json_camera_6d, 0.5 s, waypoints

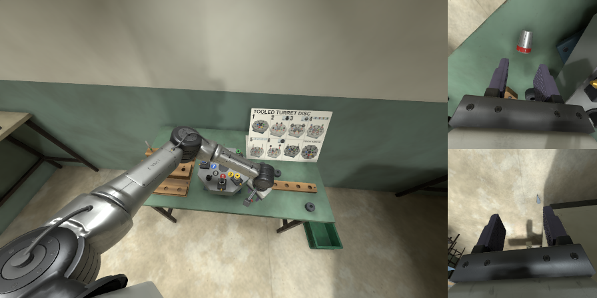R 419 389 169, 0 59 80, 100 3 -2, 61. L 149 215 717, -6 63 77, -64 -62 46, 41. Base. Head 40 54. Camera 767, 0 -59 -80
{"right": {"position": [0.419, 0.389, 0.169], "rotation": [0.032, -0.804, 0.594, 0.999, 0.026, -0.019], "gripper": 0.061}, "left": {"position": [0.149, 0.215, 0.717], "rotation": [-0.764, 0.472, -0.439, -0.642, -0.616, 0.456], "gripper": 0.041}, "base": [0.000, 0.000, 0.000], "head": [0.696, 0.934]}

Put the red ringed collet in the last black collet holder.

{"right": {"position": [0.419, 0.389, 0.169], "rotation": [0.032, -0.804, 0.593, 0.999, 0.026, -0.019], "gripper": 0.061}, "left": {"position": [0.150, 0.245, 0.759], "rotation": [-0.774, 0.463, -0.432, -0.630, -0.624, 0.461], "gripper": 0.041}, "base": [0.000, 0.000, 0.001], "head": [0.694, 0.935]}
